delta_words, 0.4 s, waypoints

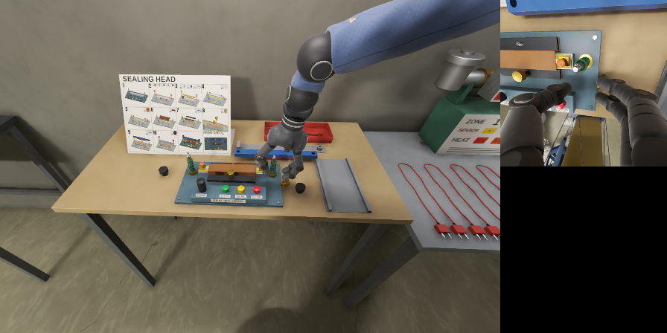R 83 495 500, -16 99 1, 98 16 -9, 42, tips 0 -33 176, 15 32 178, -15 32 178. Base. Head -4 43. Camera 572, 0 69 72, 100 0 0

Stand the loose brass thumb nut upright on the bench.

R right 31 down 13 near 2 tipnear 1 ccw 39 tipleft 2t500500500i500500500m500500500 B500500500
